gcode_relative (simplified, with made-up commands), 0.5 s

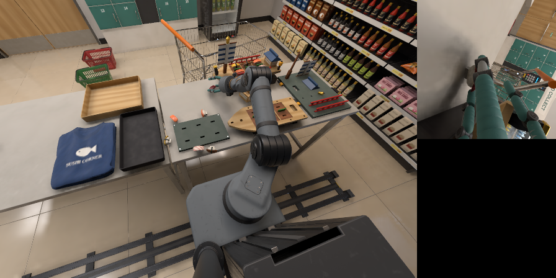R 836 -139 33, 78 33 -53, -10 90 42, 70. Base. Camera 6 148 727, 50 -16 -85, -30 -95 0

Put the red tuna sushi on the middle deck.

G91 G1 X-37.3 Y-16.0 Z8.1 A0.0 B0.0 C0.0 S66.0
